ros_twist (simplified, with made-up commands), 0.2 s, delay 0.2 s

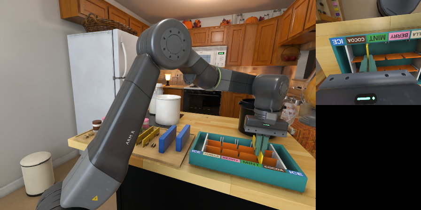R 628 -144 71, 0 0 -100, -51 86 0, 3. Base. Camera 66 -331 337, 56 80 -22, 82 -57 2

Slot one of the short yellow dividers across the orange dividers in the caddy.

twist: {linear: {x: -0.001, y: 0.003, z: -0.015}, angular: {x: 0.00, y: 0.00, z: 0.00}}
gripper: {position: 0.000}
cmd_vel: {linear: {x: 0.000, y: 0.000}, angular: {z: 0.00}}
